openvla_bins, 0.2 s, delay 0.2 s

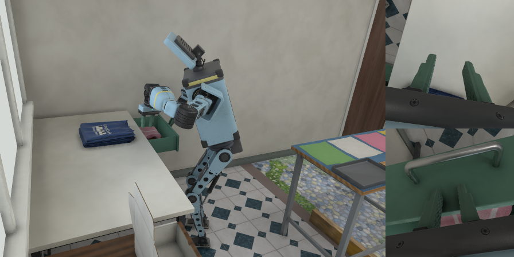R -188 -28 2550, -48 86 18, 41 40 -82, 24. L -258 -19 1734, -20 89 40, -76 11 -64, 41. Base. Camera 1769, 6 -91 -40

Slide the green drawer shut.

115 130 123 124 125 135 56 128 128 128 128 128 128 95 128 128 128
